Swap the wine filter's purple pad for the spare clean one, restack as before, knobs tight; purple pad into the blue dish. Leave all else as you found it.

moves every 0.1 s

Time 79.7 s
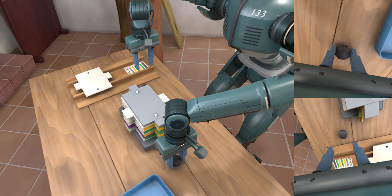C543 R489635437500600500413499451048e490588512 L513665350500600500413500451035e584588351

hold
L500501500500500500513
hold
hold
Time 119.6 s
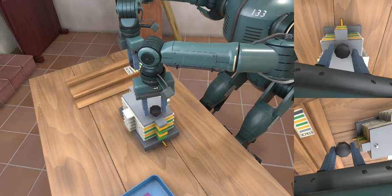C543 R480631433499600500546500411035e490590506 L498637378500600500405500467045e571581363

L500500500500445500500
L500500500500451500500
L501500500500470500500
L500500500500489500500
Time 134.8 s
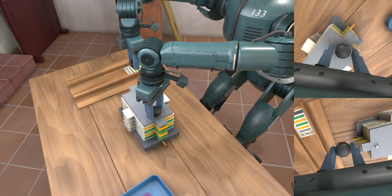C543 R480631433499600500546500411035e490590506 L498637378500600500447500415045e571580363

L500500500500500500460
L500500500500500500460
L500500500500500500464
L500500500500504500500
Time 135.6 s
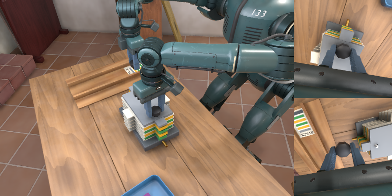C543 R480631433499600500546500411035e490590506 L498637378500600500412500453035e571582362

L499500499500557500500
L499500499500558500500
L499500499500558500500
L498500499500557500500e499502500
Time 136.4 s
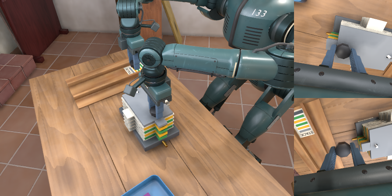C543 R480631433499600500546500411035e490590506 L499638378500600500461500592035e571586361

L498500500500558499500
L497500500500558499500
L497500501499558499500
L497500501499558500500
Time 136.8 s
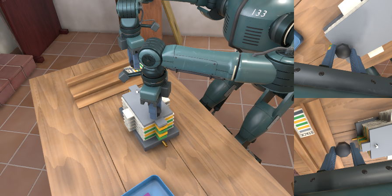C543 R480631433499600500546500411035e490590506 L499638378500600500542500591035e571588360

L497500501500558500500
L497500501500558500500
L498500502500558500500
L498500502500558500500
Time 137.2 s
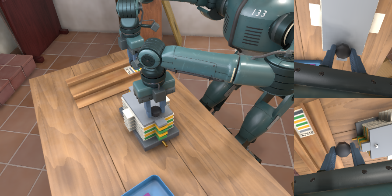C543 R480631433499600500546500411035e490590506 L499638378500600500595500530035e571590360

L498500502500558500500e498499502
L498500502500558500500
L498500502500558500500
L499500502500557500500
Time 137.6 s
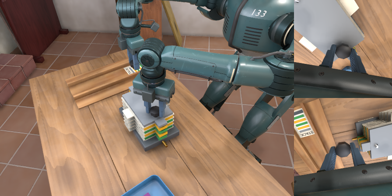C543 R480631433499600500546500411035e490590506 L498638378500600500586500449035e570590360

L499500502500558500500
L499500502500558500500
L499500502500558500500
L499500501500553500500
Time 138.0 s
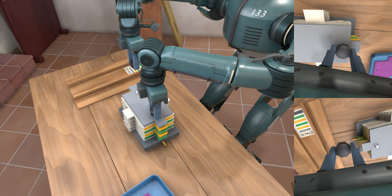C543 R480631433499600500546500411035e490590506 L498638378500600500521500402035e570592360

L499500501500534500500
L499500501500514500500
hold
hold
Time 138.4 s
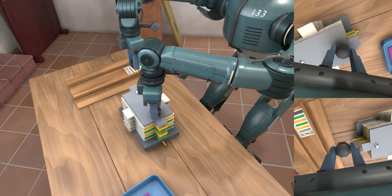C543 R480631433499600500546500411035e490590506 L498638378500600500490500401035e570592360

L499500501500499500510
hold
L500500500
hold
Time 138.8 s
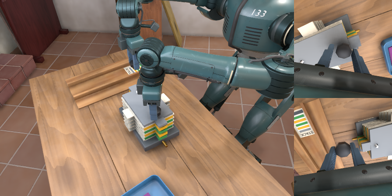C543 R480631433499600500546500411035e490590506 L498638378500600500491500400045e570592360

L500500500500496500500
L500500500500478500500
L500500500500457500500
L500500500500445500500
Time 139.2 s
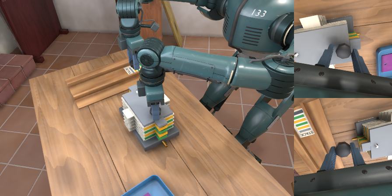C543 R480631433499600500546500411035e490590506 L498638378500600500511500401045e570592360

L500500500500443500500e502495500
L500500500500443500500
L500500500500442500500
L500500500500442500500
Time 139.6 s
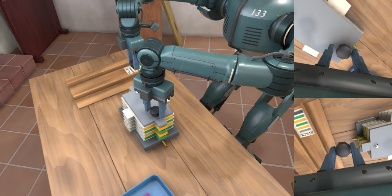C543 R480631433499600500546500411035e490590506 L498638378500600500581500441045e570590360

L500500500500442500500
L500500500500443500500
L500500500500442500500
L500500500500442500500
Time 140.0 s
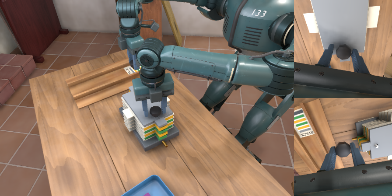C543 R480631433499600500546500411035e490590506 L498638378500600500595500530045e570590361

L500500500499442500500e502493501
L500500500499442500500
L500499501500443500500
L500500500500443501500
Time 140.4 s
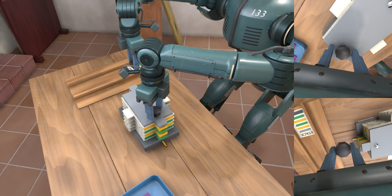C543 R480631433499600500546500411035e490590506 L498638378501600500551500586045e570587361

L500500500500442501500
L501500500500442500500
L500500500500443500500
L500500500500443500500
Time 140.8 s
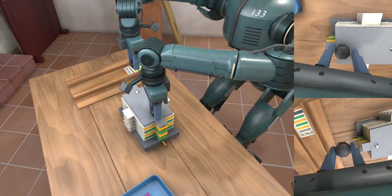C543 R480631433499600500546500411035e490590506 L498638378500600500461500592045e571586361

L500500500500442500500
L500500500500442500500e501492502
L500500500500442500500
L500500500500442500500
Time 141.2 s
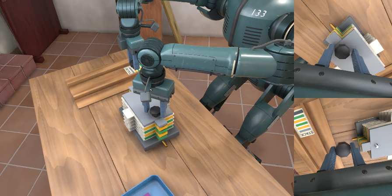C543 R480631433499600500546500411035e490590506 L498638378500600500406500533045e571584362

L500500500500442500500
L500500500500443500500
L500500500500443500500
L500500500500443500500
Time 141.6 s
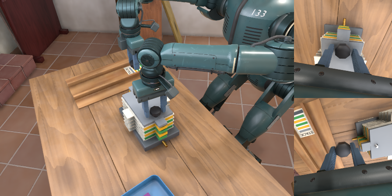C543 R480631433499600500546500411035e490590506 L498638378500600500412500453045e571582362

L500500499500447500500
L500500500500466500500
L500500500
L500500500500498500500
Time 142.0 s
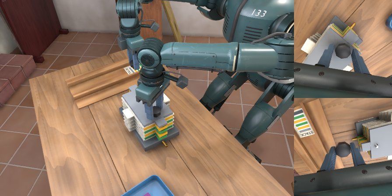C543 R480631433499600500546500411035e490590506 L498638378500600500446500416045e571580363

L501500500500500500460
L501500500500500500460
L500500500500500500460
hold
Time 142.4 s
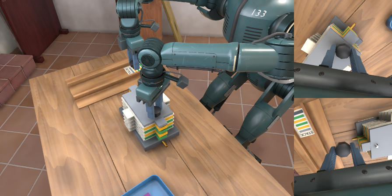C543 R480631433499600500546500411035e490590506 L498638378500600500446500416035e571580363

L500500500500504500500
L500500500500523500500
L500500500500543500500
L500500500500555500500
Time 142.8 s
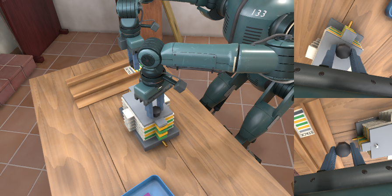C543 R480631433499600500546500411035e490590506 L498638378500600500423500436035e571582362

L499500499500557500500
L499500499500558500500e499502500
L499500499500558500500
L499500499500558500500
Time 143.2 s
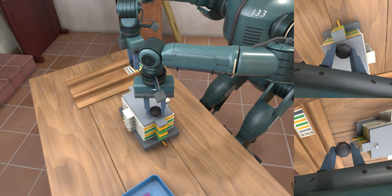C543 R480631433499600500546500411035e490590506 L499638378500600500401500513035e571583362

L498500499500558500500
L498500499500559500500
L498500499500559500500
L498500500499559500500
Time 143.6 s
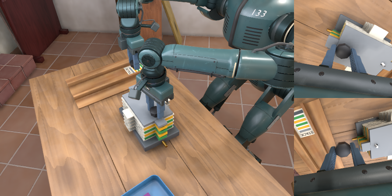C543 R480631433499600500546500411035e490590506 L499638378500600501442500582035e571586361

L498500500499559500500
L498500500499559500500
L497500501500560500500
L497500501500561500500
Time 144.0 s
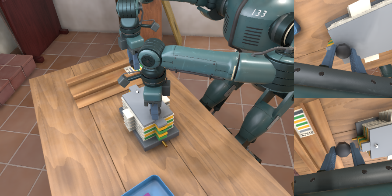C543 R480631433499600500546500411035e490590506 L499638378500600500510500599035e571588360

L497500501500560500500
L498500501500560500500
L498500502500561500500
L499500502500562500500e498500501
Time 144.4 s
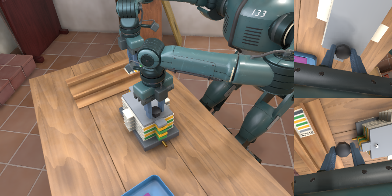C543 R480631433499600500546500411035e490590506 L498638378500600500579500561036e570589360

L500500500500563500500
L500500499500564500500
L499500500500565500500
L499500501500564500500
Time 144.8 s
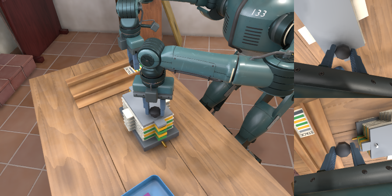C543 R480631433499600500546500411035e490590506 L498638378500600500599500483037e570590360

L499500501500563500500
L500500501500564499500
L500500501500564499500
L500500501500563500500
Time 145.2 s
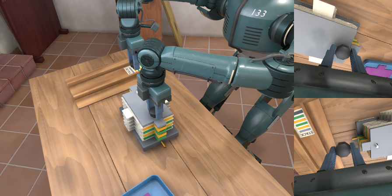C543 R480631433499600500546500411035e490590506 L498638378500600500545500411037e570592360

L500500502500559500500
L500500502500540500500
L499500502500520500500
hold
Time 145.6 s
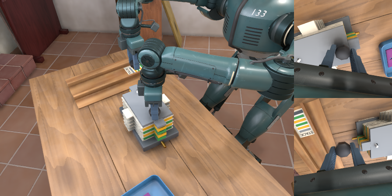C543 R480631433499600500546500411035e490590506 L498638377500600500496500400035e570592360

hold
L499500503500506500516
hold
hold
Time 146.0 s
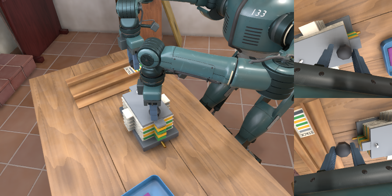C543 R480631433499600500546500411035e490590506 L498638378500600500492500400051e570592360

hold
L501499499
L500495499
R500500499500499500500 L500489500
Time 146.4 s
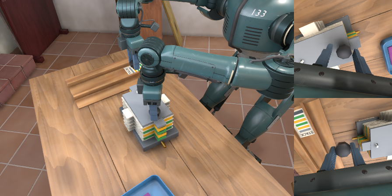C543 R480631433499600500546500411035e490590506 L498637378500600500490500400051e570592360

R501500495500496500500 L502480499500499500500
R501500489500492500500 L505474497500498500500
R502500478500485500500 L514477491500495500500
R503500467500479500500 L525484485500491499500
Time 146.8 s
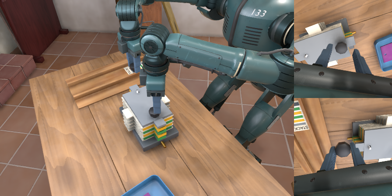C543 R481631426500600500559500420035e491590501 L502628376500600500495500400051e572588359

R504500459500473500500 L534490479500487500500e531493477
R504500457500471500500 L539492476500485500500
R504502463500475501500 L542493475501485500500
R503505472500480501500 L542493475501485499500
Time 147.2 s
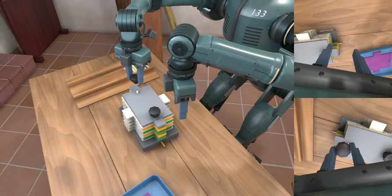C543 R482632411500600500583500444035e496590484 L516625367499600500514500401051e587586349

R501509484500488500500 L539493478500486499500
R500510493500495500500 L533494481500487499500
R500507498 L523495486500491500500
R500503500 L515497491500494500500
